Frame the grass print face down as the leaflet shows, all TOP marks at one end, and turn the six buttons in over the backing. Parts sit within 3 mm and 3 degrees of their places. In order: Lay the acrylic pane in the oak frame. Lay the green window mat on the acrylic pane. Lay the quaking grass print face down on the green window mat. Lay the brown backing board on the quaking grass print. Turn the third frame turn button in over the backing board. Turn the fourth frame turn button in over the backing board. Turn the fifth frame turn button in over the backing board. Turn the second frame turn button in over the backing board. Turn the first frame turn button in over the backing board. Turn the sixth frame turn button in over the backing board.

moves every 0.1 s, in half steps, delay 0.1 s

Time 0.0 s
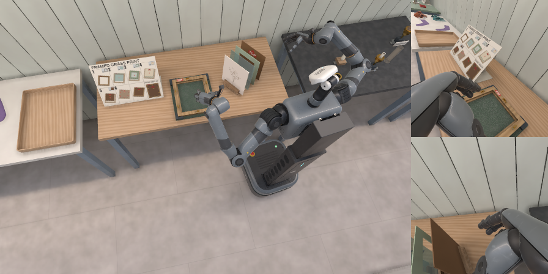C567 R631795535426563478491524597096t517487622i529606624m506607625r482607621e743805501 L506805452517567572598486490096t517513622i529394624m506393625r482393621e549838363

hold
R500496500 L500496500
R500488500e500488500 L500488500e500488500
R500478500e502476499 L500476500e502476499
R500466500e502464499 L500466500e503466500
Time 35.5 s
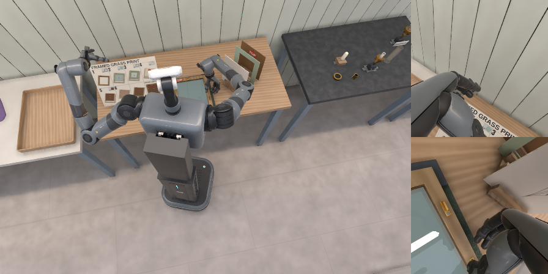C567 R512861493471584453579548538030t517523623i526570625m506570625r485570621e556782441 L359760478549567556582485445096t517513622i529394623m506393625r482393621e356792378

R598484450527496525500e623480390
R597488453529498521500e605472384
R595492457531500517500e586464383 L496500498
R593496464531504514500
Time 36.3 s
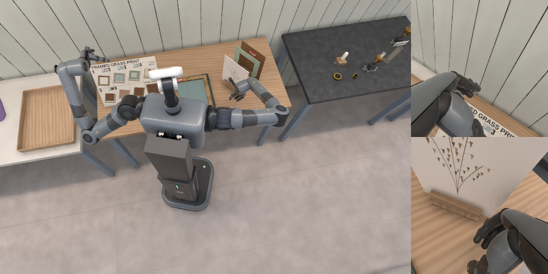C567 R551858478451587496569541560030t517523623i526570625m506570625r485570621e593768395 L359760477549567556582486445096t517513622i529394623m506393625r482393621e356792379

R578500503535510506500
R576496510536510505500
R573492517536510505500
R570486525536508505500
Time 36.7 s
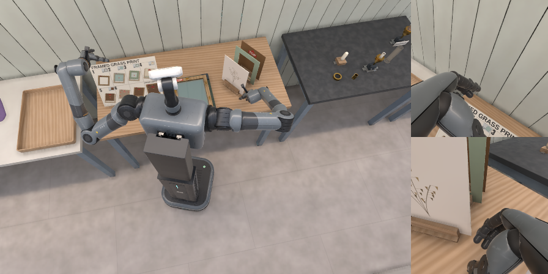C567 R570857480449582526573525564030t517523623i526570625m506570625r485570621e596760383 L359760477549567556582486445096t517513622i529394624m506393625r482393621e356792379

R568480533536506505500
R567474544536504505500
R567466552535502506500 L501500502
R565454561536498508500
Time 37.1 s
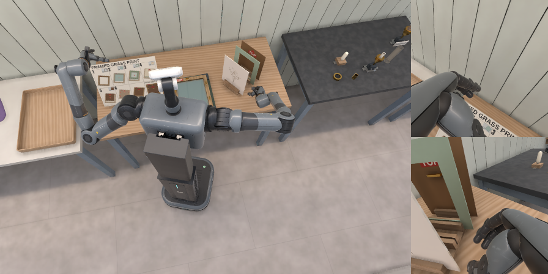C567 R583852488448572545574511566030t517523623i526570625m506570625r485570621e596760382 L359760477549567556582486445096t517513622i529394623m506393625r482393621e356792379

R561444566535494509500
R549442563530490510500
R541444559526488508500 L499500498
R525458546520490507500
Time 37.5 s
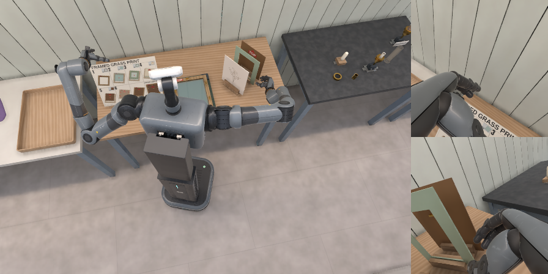C567 R595839502441556558569499572030t517523623i526570625m506570625r485570621e596754394 L359760478549567556582486445096t517513622i529394623m506393625r482393621e355792379

R513474530514494505500
R504490515507498502500
hold
hold
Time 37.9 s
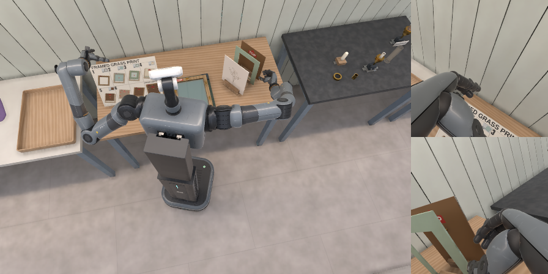C567 R597834508437549560566494575030t517523623i526570625m506570625r485570621e595756398 L359760477549567556582486445096t517513622i529394623m506393625r482393621e356792378

hold
R486508511502500499500t500505500i500495500m500495500r500495500
R471518522e495530504
R465524530502500499500t500505500i500495500m500495500e493536513
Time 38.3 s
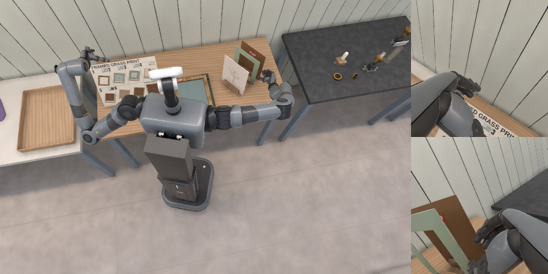C567 R594836510437549560566494575023t517526623i525566625m506567625r486567621e594759399 L359760477549567556582486445096t517513622i529394623m506393625r482393621e356792378

R465526530502500499500t500504500i500495500m500495500r500495500
R465522530t500504500i500495500m500495500
R473518524502500499500i500495500m500495500r500495500
R485510514t500504500i499495500m500495500r500495500
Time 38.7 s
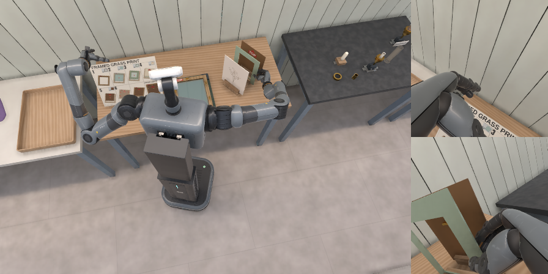C567 R587841516437549560566492575013t517531623i525561625m506561625r486562621e592765403 L359760478549567556582486445096t517513622i529394623m506393625r482393621e355792379

Rt500504500i500495500m500495500r500495500
R500500500t500504500i499495500m500495500r500495500
R502500499t500504500i499494500m500495500r500495500
Rt500504500m500495500r500495500 L501500502
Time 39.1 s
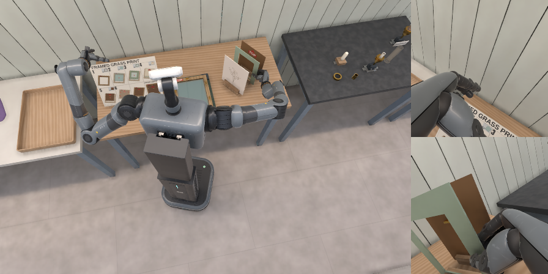C567 R587842517437549561566492575004t517535623i524556625m506556625r487557621e592766404 L359760477549567556582486445096t517513622i529394623m506393625r482393621e355792379

R500500500t500504500i500498499r500496500 L500500500
Rt500501500i500498499m500499499r500497500
Rt501511496i499491497m500496498r500494500
Rt503523490i499484494m500493496
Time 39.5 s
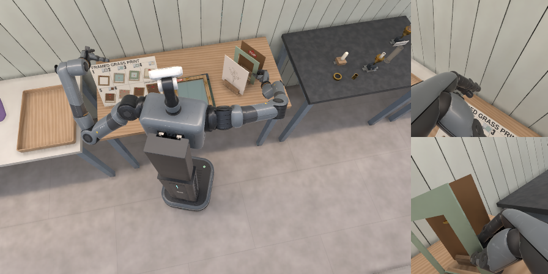C567 R587842517437549561566492575001t517537624i524554625m506553625r487552621e592766404 L359760477549567556582486445096t517513622i529394623m506393625r482393621e355792379

Rt504531485i498480491m500490495r500495497
R497490500t504530485r501493497
R496470498i498480491
R498446497r500494497
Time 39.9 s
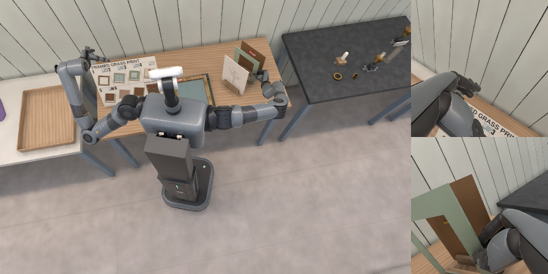C567 R586840517437549560566492575000t516539623i524552625m506552624r487551622e592764403 L359760478549567556582486445096t517513622i529394623m506393625r482393621e355792378

R501430494r501493497
R488426497497504500500 L498498497
R465424507492508496500r500495498 L500500500
R446420519488512494500
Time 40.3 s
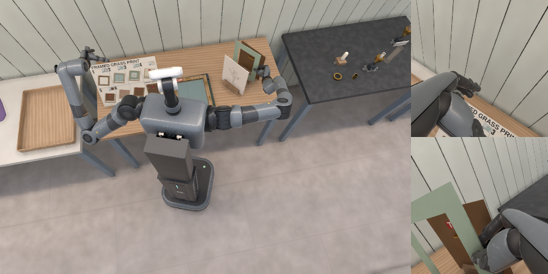C567 R585826516439551561568493573000t517539623i524553625m506551624r487549621e594757399 L359759477549567556582486445096t517513622i529394623m506393625r482393621e355792379

R435416527485512494500 L498502501
R434410528485510494500
R436406532488508494500
R440406534488506494500
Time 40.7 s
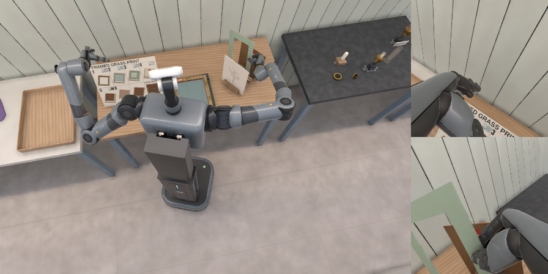C567 R572808522447560560573497568000t517539623i524553625m506551624r487549621e595751396 L359760478549567556582486445096t517513622i529394623m506393625r482393621e355792379

R442408537488504497500
R444408538488502497500
R445408537488498497500
R442408532487494500500
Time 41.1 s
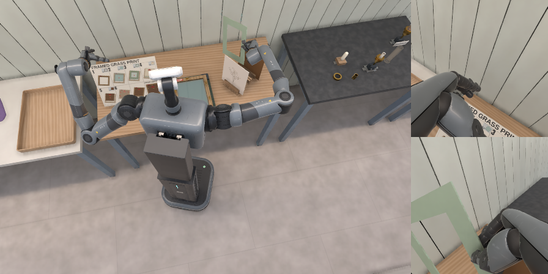C567 R558786531450568554575502566000t517539623i524553625m506551624r487549621e593746405 L359760478549567556582486445096t517513622i529394623m506393625r482393621e355792378

R437410526484492502500
R428420515477488503500
R422438500471486502500
R419462484467486503500
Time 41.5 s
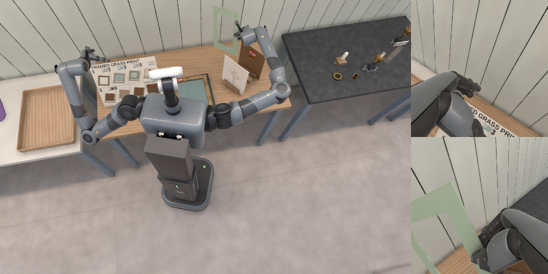C567 R545771534446573541570513570000t517539623i524553625m506551624r487549621e590744414 L359760477549567556582486445096t517513622i529394623m506393625r482393621e355792378

R420484468465488504500
R423504459464488502500
R425520452463490501500
R427532448462492499500
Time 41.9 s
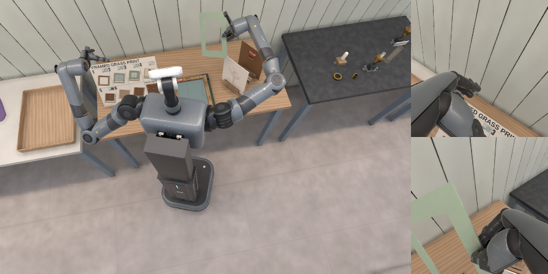C567 R527769527441579515563533570000t517539623i524553625m506551624r487549621e584741424 L359760478549567556582486445096t517513622i529394623m506393625r482393621e355792378

R427542448462494497500
R430552448462496497500
R431556447462496497500
R434564447464496495500
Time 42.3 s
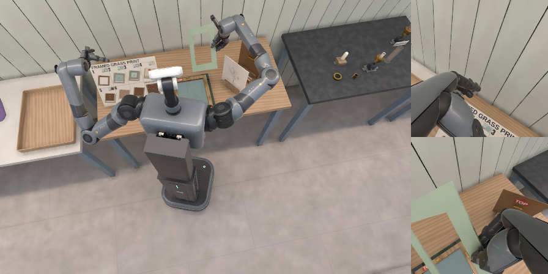C567 R512779514442581490561551561000t517539623i524553625m506551624r487549621e578742432 L359760478549567556582486445096t517513622i529394623m506393625r482393621e355792379

R437570448462498494500t505529486i498479490m500493497r500496498
R441578450462498494500
R443584453464498495500
R450590458466498496500
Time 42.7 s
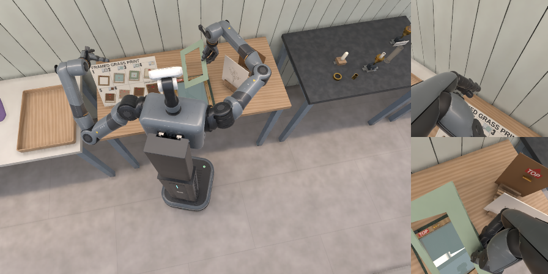C567 R498795503446577467562563546000t517539623i524553625m506551625r487549621e570747441 L359760477549567556582486445096t517513622i529394623m506393625r482393621e355792379

R456596463468498494500
R465598471471500495500
R474598480475500494500
R485584487482498496500
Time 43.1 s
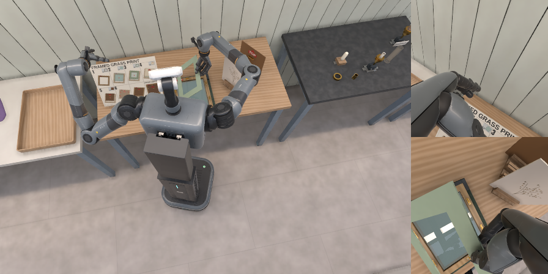C567 R489815495449569449564570530000t517539623i524553625m506551625r487549621e560757447 L359760478549567556582486445096t517513622i529394623m506393625r482393621e355792379

R492564493488498497500
R498538497493500498500
R500516497
hold
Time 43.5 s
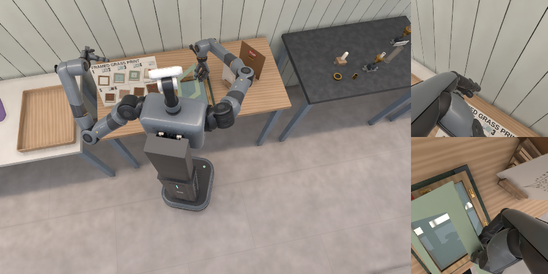C567 R487827494451565442566571524000t517539623i524553625m506551625r487549621e554763449 L359760478549567556582486445096t517513622i529394623m506393625r482393621e355792379

R500498500501500502500
R500498500
R500506500501500502500
R503522500506498501500
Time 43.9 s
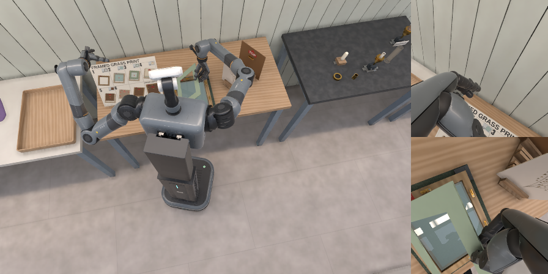C567 R487827494450565443565571525000t517539623i524553625m506551625r487549621e554764449 L359760477549567556582486445096t517513622i529394623m506393625r482393621e355792379

R503532500510496503500
R504534499510496503500
R504532499507496502500
R502526499
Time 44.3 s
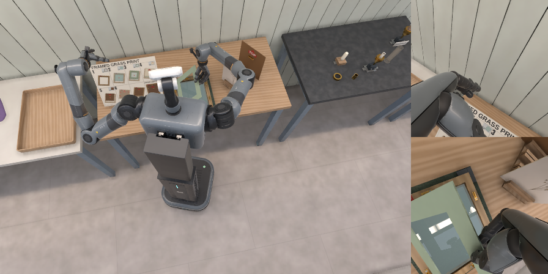C567 R488834494451568445564571531000t517539623i524553625m506551625r487549621e555766448 L359760478549567556582486445096t517513622i529394623m506393625r482393621e355792379

R500518497
R500510493
R500506493
R500506497499500498500
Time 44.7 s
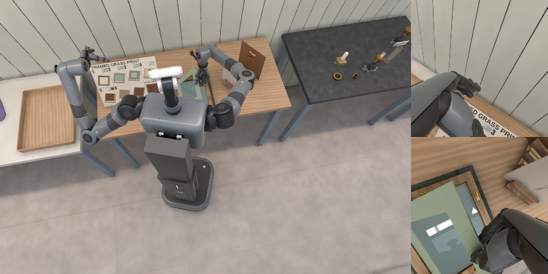C567 R488838493451568446563571532000t517539623i524553625m506551625r487549621e556768447 L359760478549567556582486445096t517513622i529394624m506393625r482393621e355792379

R498506504496500498500
R495508506494500499500
R492506506494500499500
R492504503
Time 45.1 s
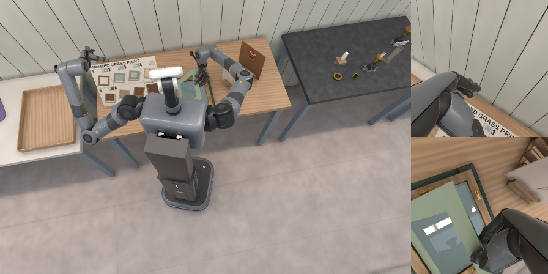C567 R487839493452567444564571529000t517539623i524553625m506551625r487549621e553768448 L359760478549567556582486445096t517513622i529394623m506393625r482393621e355792379

R493502500
hold
hold
hold
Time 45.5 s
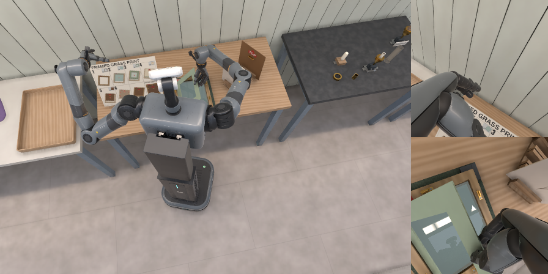C567 R486840494452567443564571529000t517539623i524553625m506551625r487549621e551769449 L359760477549567556582486445096t517513622i529394623m506393625r482393621e355792379

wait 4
R497500500
hold
Rt503529486i498478489
hold
Rt502522491i499483493m500495498r500497499
Rt501508497i500494498m500498499r500499500
R496498498t500499500i500501500m500501500r500501500
R498498497t500499500i500501500m500501500r500501500
R502500499t500499500i500502500m500502500r500503500
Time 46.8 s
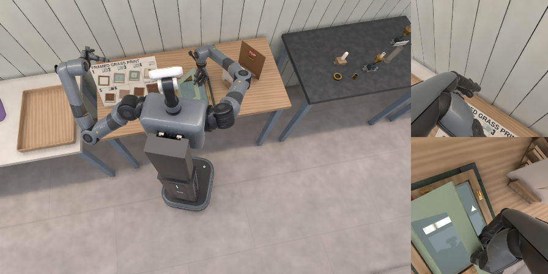C567 R486839494452567443564571529000t517537623i524554626m506552625r487549621e551769449 L359760478549567556582486445096t517513622i529394624m506393625r482393621e356792379

R508500501t500498500i500502500m500503500r500503500
R516500501t500495500i501507499m500509500r499507500
R522502503t500489500i501514499m500512500r499516501
R528504504m500512500r499513500 L503498500
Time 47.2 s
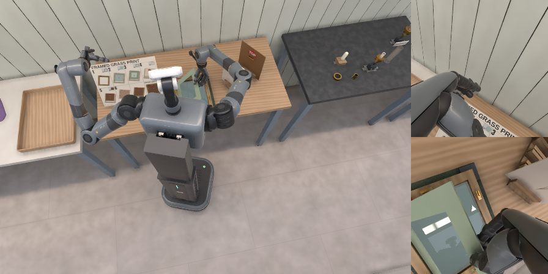C567 R487839494452567443564571529005t517535623i524557626m506556625r487553621e552769448 L359760478549567556582486445096t517513622i529394623m506393625r482393621e355792378

R531512504t500495500i501506500m500507500r499510500
R532520506
R530530507
R530540507
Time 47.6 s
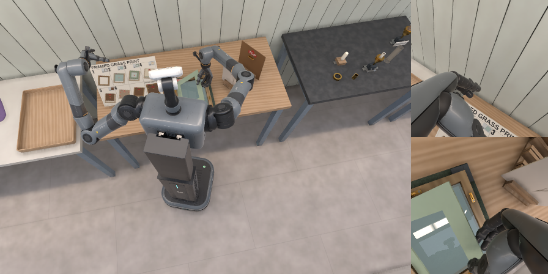C567 R495843495452567443564571529025t517526623i525568625m506567625r486567621e555770447 L359760478549567556582486445096t517513622i529394623m506393625r482393621e355792379

R526550505
R524554504502500499500
R516554505503500488500
R510552503504500476500 L499500498
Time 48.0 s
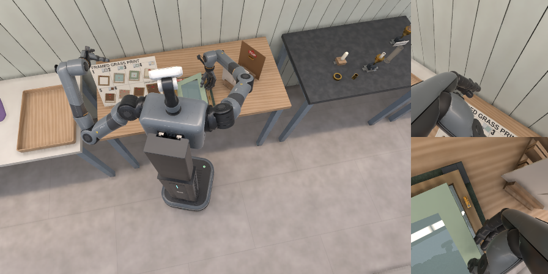C567 R500852496452567443564571529024t517526623i525568625m506567625r486567621e555773446 L359760478549567556582486445096t517513622i529394623m506393625r482393621e355792379

R498542501508500468500
R494534499509500465500
R492524499510500464500
R494516499510500467500
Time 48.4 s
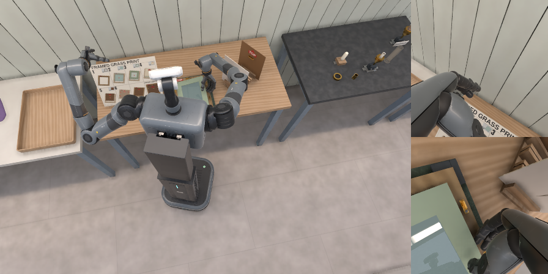C567 R501862496467577446578555531024t517527623i525568625m506567625r486567621e546774449 L359760478549567556582486445096t517513622i529394623m506393625r482393621e355792379

R500506500506500478500i500499499
R504502502
R511500501
R513500500
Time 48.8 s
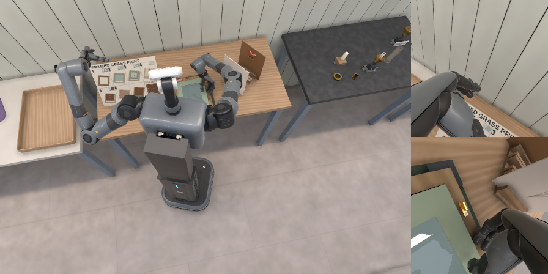C567 R501865497480584449585540533024t517526623i525567624m506567625r486567621e540774451 L359760477549567556582486445096t517513622i529394623m506393625r482393621e355792379

R508500501
hold
hold
hold
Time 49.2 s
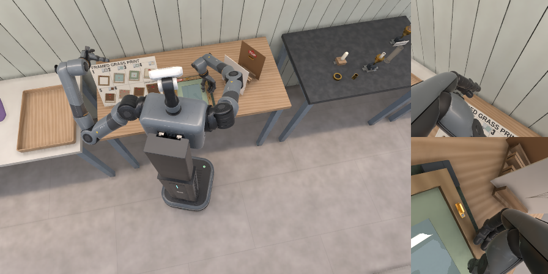C567 R503865497480584449585540533024t517526623i525567624m506567625r486567621e541774451 L359760477549567556582486445096t517513622i529394623m506393625r482393621e355792379

R514482502498508501500t500497500i500503500m500503500r500503500
R528462501496516501500
R546440497494526502500
R557426492494532502500
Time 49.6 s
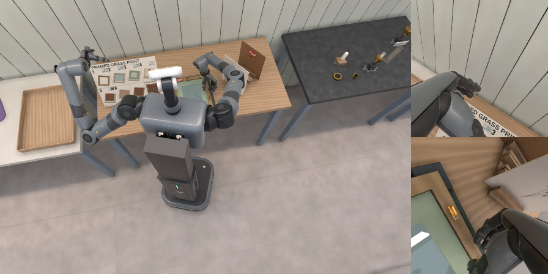C567 R506859497476583449587541525029t517524623i526569624m506569625r485570621e548770450 L359760478549567556582486445096t517513622i529394623m506393625r482393621e355792379

R562418482495536504500
R562420472495538504500
R561424468495538504500
R559430465494538505500
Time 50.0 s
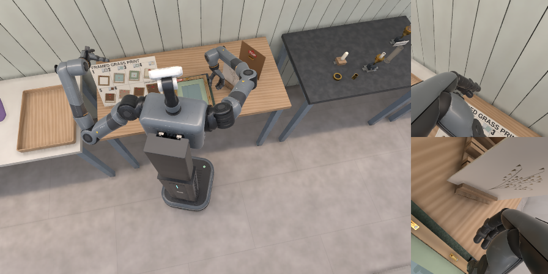C567 R519842493461581456590544500030t517524623i526570624m506570625r485570621e565762443 L359760478549567556582486445096t517513622i529394623m506393625r482393621e355792379

R553440464492538506500
R552446465492536506500
R548454468490536507500
R548460471489536509500
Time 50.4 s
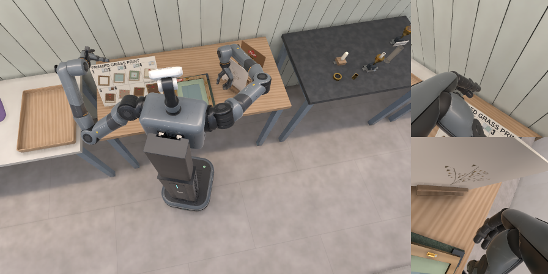C567 R530829485446577466584547474030t517524623i526570624m506570625r485570621e578757432 L359760477549567556582486445096t517513622i529394623m506393625r482393621e355792379

R545466473489536509500
R543472477489536509500
R540476479489536509500
R539480482487536510500
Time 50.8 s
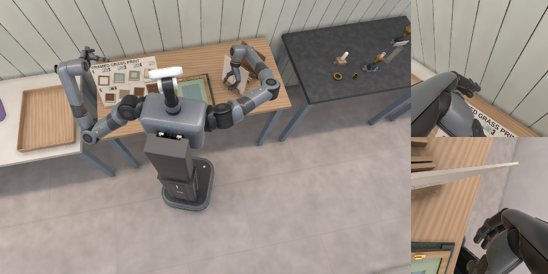C567 R538823481435572475572549451030t517524623i526570624m506570625r485570621e583755425 L359760477549567556582486445096t517513622i529394623m506393625r482393621e355792379

R538484483487534510500
R537488486487534510500
R537490489489536511500
R537492492489536511500
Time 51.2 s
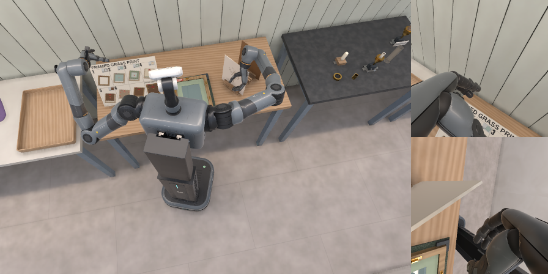C567 R546819477425565488553548430030t517524623i526570624m506570625r485570621e588755417 L359760477549567556582486445096t517513622i529394623m506393625r482393621e355792379

R535496493487534510500
R535500493486534511500
R532502496486534511500
R534504499487534510500
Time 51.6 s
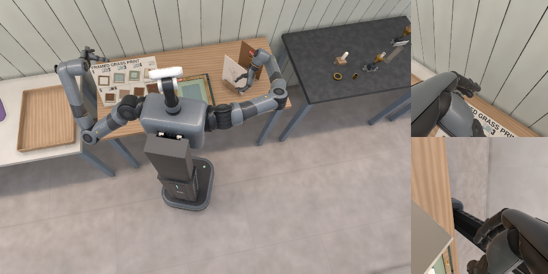C567 R554817476418557505525543413030t517524623i526570624m506570625r485570621e591756410 L359760477549567556582486445096t517513622i529394623m506393625r482393621e355792379

R534506502486534508500
R532510503486534508500
R531512504486534508500
R530514507486534508500
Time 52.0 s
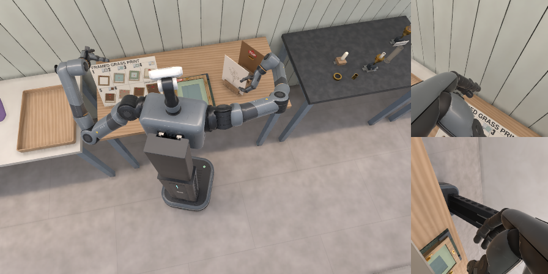C567 R561818477418553518502536407030t517524623i526570624m506570625r485570621e592758408 L359760477549567556582486445096t517513622i529394623m506393625r482393621e355792379

R530516510486534508500
R531520511486534508500
R531522511486534508500
R531524514485534507500
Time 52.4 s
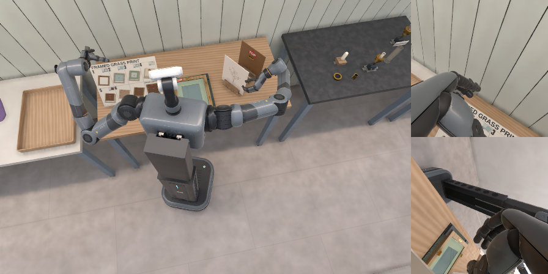C567 R568822479421551534476525406030t517524623i526570624m506570625r485570621e592761407 L359760477549567556582486445096t517513622i529394623m506393625r482393621e355792379

R529528518484534505500
R526530520484536505500
R521532521484534505500
R517530519485532504500
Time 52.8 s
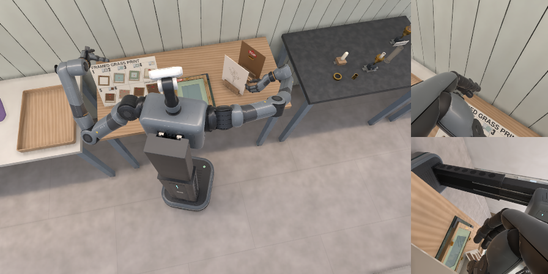C567 R574828483429552547451512413030t517524623i526570624m506570625r485570621e590767408 L359760477549567556582486445096t517513622i529394623m506393625r482393621e355792379

R508522514490526503500
R502514509494520502500
R498506504497510500500
R500500500
